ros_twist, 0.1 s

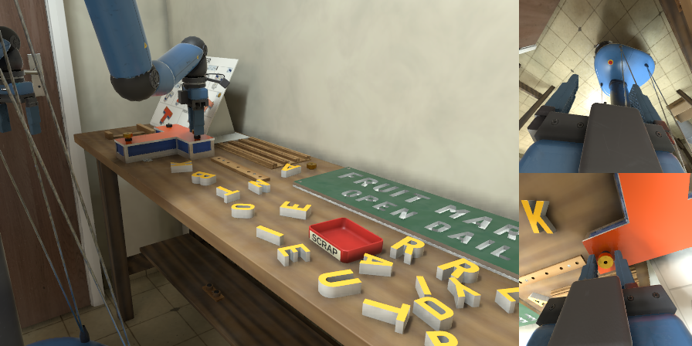R 510 -146 76, -1 1 -100, 65 76 0, 33. L 230 231 106, 0 -1 -100, 10 -99 1, 92. Base. Camera -564 -828 360, 87 39 -32, 41 -91 -1

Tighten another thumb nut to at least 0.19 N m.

right_twist: {linear: {x: 0.000, y: 0.000, z: 0.000}, angular: {x: 0.00, y: 0.00, z: 1.90}}
right_gripper: {position: 0.020}
left_twist: {linear: {x: 0.000, y: 0.000, z: 0.000}, angular: {x: 0.00, y: 0.00, z: 0.00}}
left_gripper: {position: 0.092}
cmd_vel: {linear: {x: 0.000, y: 0.000}, angular: {z: 0.00}}
